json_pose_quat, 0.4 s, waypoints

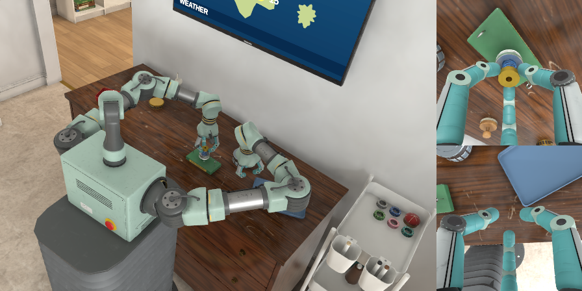R 480 -262 170, 31 -3 -95, -65 -73 -19, 34, tips 0 -25 146, 22 13 147, -22 12 147. L 554 -13 94, 0 0 -100, -96 27 0, 28, tips 0 22 146, 19 -11 147, -19 -11 147. Base. Camera -579 -641 1216, 68 34 -65, 53 -84 12
{"right": {"position": [0.480, -0.262, 0.170], "rotation": [0.044, -0.918, 0.363, -0.153], "gripper": 0.034, "thumb": [0.000, -0.025, 0.146], "index": [0.022, 0.013, 0.147], "middle": [-0.022, 0.012, 0.147]}, "left": {"position": [0.554, -0.013, 0.094], "rotation": [0.001, -0.606, 0.796, 0.001], "gripper": 0.028, "thumb": [0.000, 0.022, 0.146], "index": [0.019, -0.011, 0.147], "middle": [-0.019, -0.011, 0.147]}, "base": [0.000, 0.000, 0.000]}

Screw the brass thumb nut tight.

{"right": {"middle": [-0.021, 0.012, 0.147]}, "left": {"position": [0.554, -0.014, 0.094], "rotation": [0.002, -0.904, 0.428, -0.001], "gripper": 0.035, "thumb": [0.000, 0.025, 0.146], "index": [0.022, -0.013, 0.147], "middle": [-0.022, -0.013, 0.147]}}
